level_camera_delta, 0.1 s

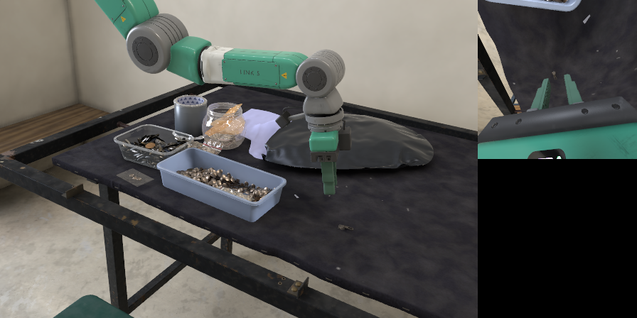R 199 439 804, 19 98 -5, 28 -1 96, 28. Base. Camera 528, 2 44 90, 100 -4 0

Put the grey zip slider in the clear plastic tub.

R523501483499498498500 B500500500
